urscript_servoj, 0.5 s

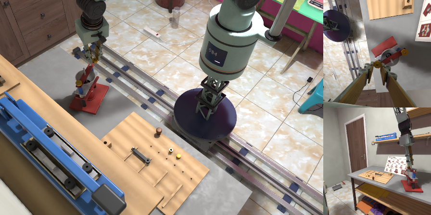R joints 25 41 109 -23 30 -80, 674 -378 268, -5 -19 -98, 96 -27 0, 27. Torso joints 273. Camera 1284 482 1262, -49 -34 -80, -65 76 7
servoj([0.4409, 0.7122, 1.9038, -0.4014, 0.5285, -1.3924])
rq_move(216)
set_torso([0.273])

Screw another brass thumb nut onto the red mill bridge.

servoj([0.4764, 0.7581, 1.8776, -0.4783, 0.4909, -1.4087])
rq_move(230)
